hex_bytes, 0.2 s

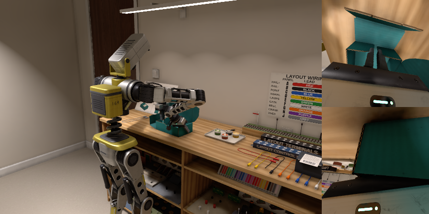R 173 620 1639, 57 77 29, -68 24 70, 29. L 8 577 1798, 1 100 -1, 72 0 70, 10. Base. Camera 647, 0 26 97, 100 1 0

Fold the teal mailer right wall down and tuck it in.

813808814800800800C58800800800800800800E23800800800
